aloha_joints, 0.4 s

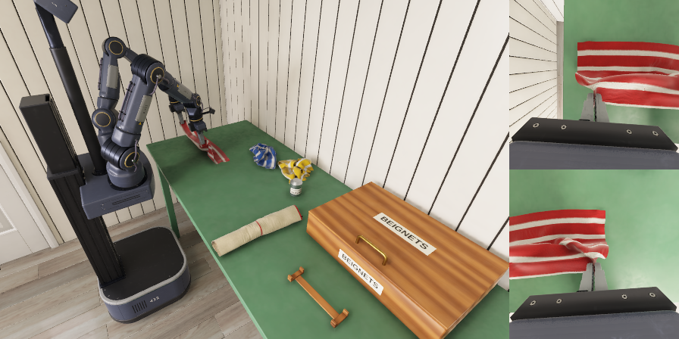R joints -29 34 -5 104 -25 46 41, 450 -58 139, 12 0 -99, 1 -100 0, 3. L joints -20 23 -26 110 -14 41 5, 447 250 138, 12 0 -99, 1 -100 0, 3. Torso joints 508. Base. Camera 19 -1288 794, 43 72 -55, 85 -52 -1
[-0.345, 0.400, -0.462, 1.916, -0.247, 0.723, 0.088, 0.02, -0.510, 0.599, -0.094, 1.815, -0.438, 0.811, 0.717, 0.02, 0.508, 0.000, 0.000, 0.000]

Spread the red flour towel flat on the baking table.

[-0.335, 0.408, -0.475, 2.027, -0.264, 0.642, 0.102, 0.00, -0.523, 0.614, -0.105, 1.922, -0.442, 0.729, 0.769, 0.03, 0.508, 0.000, 0.000, 0.000]
